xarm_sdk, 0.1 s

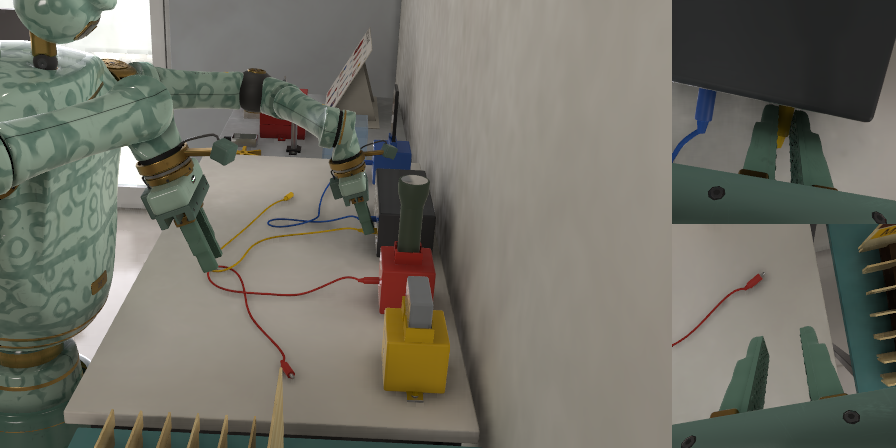R 450 -259 215, 38 6 -92, 16 -99 0, 27. L 598 266 50, 33 5 -94, 15 -99 0, 11. Base. Camera 759 -1156 683, -14 90 -40, 98 17 4
right.set_servo_cartesian([450.1, -258.5, 215.4, 179.9, -22.7, 9.4])
right.set_gripper_position(208)
left.set_servo_cartesian([598.0, 266.3, 50.1, 179.9, -19.5, 8.9])
left.set_gripper_position(87)
base.move(0.0, 0.0, 0.0)

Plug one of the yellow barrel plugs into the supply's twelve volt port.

right.set_servo_cartesian([453.5, -258.0, 214.0, 179.9, -22.5, 9.5])
left.set_servo_cartesian([609.5, 270.2, 49.6, 179.8, -21.4, 9.2])
left.set_gripper_position(0)
base.move(0.2, 0.0, 0.0)
